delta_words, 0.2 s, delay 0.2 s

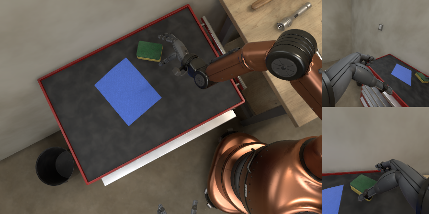R -14 1010 363, -78 62 11, 1 -16 99, 81, tips 13 -10 103, 18 89 104, 3 90 105, -10 91 102. L 35 845 -156, -12 48 87, 99 1 13, 81, tips 13 10 103, 18 -89 104, 3 -89 105, -11 -90 102. Camera 1103, -2 99 15, 100 2 0

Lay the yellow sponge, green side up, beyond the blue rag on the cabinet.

R right 6 down 3 away 9 cw 1t500500500m500500500r500500500 L right 0
